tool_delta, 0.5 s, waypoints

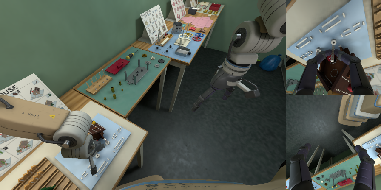R 246 362 277, 0 100 0, -93 0 -37, 123, tips 0 -70 146, 0 70 147. L -218 598 176, -14 97 22, -87 -1 -49, 3, tips 0 9 147, 0 -11 147. Base. Camera 673, 0 76 65, 100 0 0

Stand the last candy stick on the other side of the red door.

R500500500500500500499t500500500 L501501504501500501497t500493497i500511496 B500500500
